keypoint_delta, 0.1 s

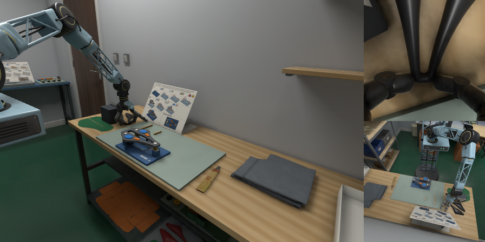R -360 509 1227, 8 100 4, 88 -9 47, 24, tips 0 -26 157, 30 123 159, 0 21 160, -30 124 157. Base. Camera 514, 1 36 93, 100 -4 0

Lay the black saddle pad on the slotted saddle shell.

R500501500516499508484502491t500503498i500492507m500491495r500491507 B500500500
